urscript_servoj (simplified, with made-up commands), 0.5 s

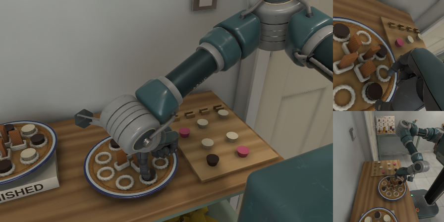R joints 105 1 -110 108 -102 101 -32, 438 73 74, 2 -4 -100, 74 -68 4, 32, tips 15 15 124, 15 79 125, 6 44 74, -10 41 66, -21 40 59. Torso joints 668. Base. Camera 0 232 528, 76 -33 -56, -40 -92 0
servoj([1.8282, 0.0194, -1.9203, 1.8915, -1.7856, 1.7576, -0.5670])
rq_move(171)
set_thumb([0.015, 0.015, 0.124])
set_index([0.015, 0.079, 0.125])
set_middle([0.006, 0.044, 0.074])
set_ring([-0.010, 0.041, 0.066])
set_little([-0.021, 0.040, 0.059])
set_torso([0.668])
set_base([0.000, 0.000, 0.0000])

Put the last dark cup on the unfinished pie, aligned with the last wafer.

servoj([1.9304, 0.3235, -2.0156, 2.1720, -1.9287, 1.6509, -0.8936])
rq_move(170)
set_thumb([0.015, 0.014, 0.124])
set_ring([-0.010, 0.041, 0.065])
set_base([0.000, 0.000, -0.0001])
